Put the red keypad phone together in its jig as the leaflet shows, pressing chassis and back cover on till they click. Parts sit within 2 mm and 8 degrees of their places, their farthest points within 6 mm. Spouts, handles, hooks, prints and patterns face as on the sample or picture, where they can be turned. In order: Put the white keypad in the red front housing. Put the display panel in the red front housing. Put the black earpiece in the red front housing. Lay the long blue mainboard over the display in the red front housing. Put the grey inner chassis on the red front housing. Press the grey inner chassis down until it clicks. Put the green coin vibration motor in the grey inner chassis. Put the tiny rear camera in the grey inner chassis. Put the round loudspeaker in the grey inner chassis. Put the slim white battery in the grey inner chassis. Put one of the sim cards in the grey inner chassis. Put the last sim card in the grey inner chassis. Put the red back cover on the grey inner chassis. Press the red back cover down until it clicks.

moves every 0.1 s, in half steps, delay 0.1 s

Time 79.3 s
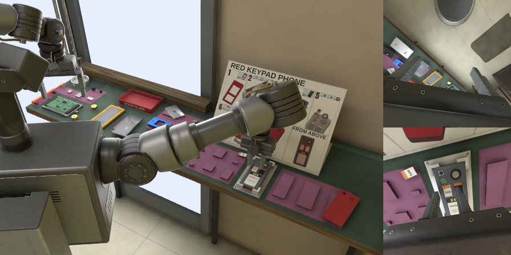C538 R552729484500600500588500452034e551626431 L396658490500600500400500494110e341573451

R487498529500434500500e489488531
R488500531500428500500e488486535
R488500531500426500500e486484535
R488500531500426500500e484484537
R486498533500426500500e482484539
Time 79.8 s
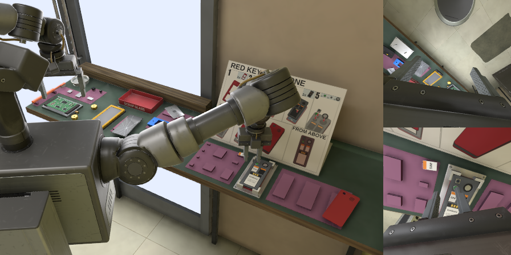C538 R549727491500600500600500506034e548622439 L396658490500600500400500494110e341572451

R486498531500426500500e480482539
R486500531500426500500
R488500531500426500500
R488500531500426502500
R488500531502428502500
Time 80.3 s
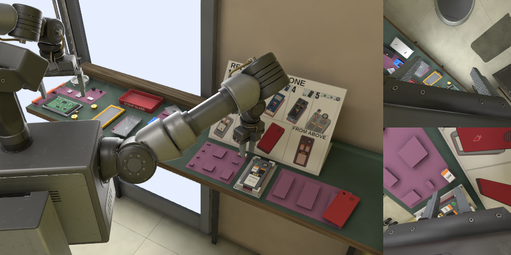C538 R546727498501600499575500566034e542618450 L396658490500600500400500494110e341572451

R487508525502438500500
R491518518500454500500
R496520510500474500500
R500518504
hold
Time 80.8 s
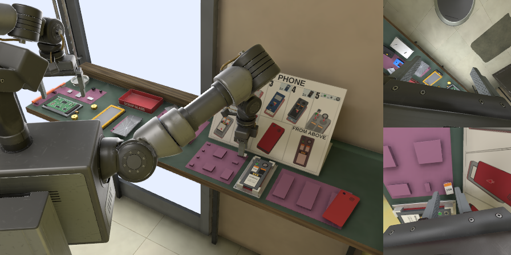C538 R543730504500600500537500593034e538618457 L396658490500600500400500494110e341572451

hold
hold
hold
R498500500
R498502500
